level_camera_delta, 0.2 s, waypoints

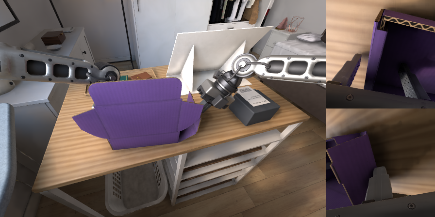R 117 358 346, -54 84 -6, 83 54 11, 0. L -159 401 298, 0 98 -20, 99 3 11, 68. Base. Head -8 44. Camera 1238, 0 69 72, 100 0 0

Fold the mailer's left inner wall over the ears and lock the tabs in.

R484489499500500495501 L500512500499499502501 B500500500 E500500
